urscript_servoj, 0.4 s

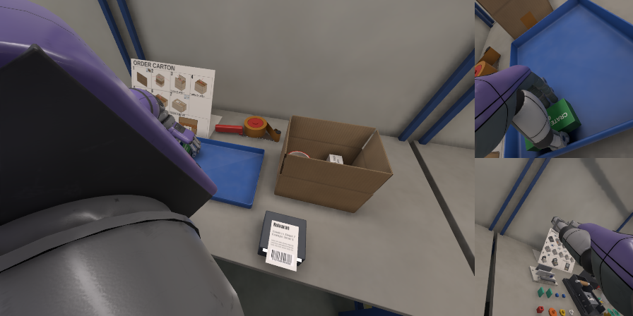R joints 36 100 -39 120 32 -16 65, 467 -370 331, 49 8 -87, 85 15 50, 30, tips 55 104 74, 26 144 97, 4 153 102, -18 147 95. L joints 29 71 -52 30 144 -70 -118, 246 621 25, -5 5 -100, -67 74 7, 52, tips 15 -14 124, 21 -80 125, 4 -80 125, -13 -80 122. Torso joints 527. Base. Head 51 48. Camera 69 61 601, 42 52 -75, 77 -63 0
servoj([0.6362, 1.7534, -0.6831, 2.0965, 0.5592, -0.2707, 1.1287]) # right
rq_move(176) # right
set_thumb([0.055, 0.104, 0.074]) # right
set_index([0.026, 0.144, 0.097]) # right
set_middle([0.004, 0.153, 0.102]) # right
set_ring([-0.018, 0.147, 0.095]) # right
servoj([0.5129, 1.2371, -0.9151, 0.5188, 2.5183, -1.2275, -2.0535]) # left
rq_move(118) # left
set_thumb([0.015, -0.014, 0.124]) # left
set_index([0.021, -0.080, 0.125]) # left
set_middle([0.004, -0.080, 0.125]) # left
set_ring([-0.013, -0.080, 0.122]) # left
set_torso([0.527])
set_base([0.000, 0.000, 0.0000])
set_head([0.8860, 0.8407])

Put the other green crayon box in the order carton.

rq_move(177) # right
set_middle([0.004, 0.153, 0.103]) # right
rq_move(153) # left
set_thumb([0.015, -0.020, 0.124]) # left
set_index([0.021, -0.072, 0.125]) # left
set_middle([0.004, -0.072, 0.125]) # left
set_ring([-0.013, -0.073, 0.122]) # left
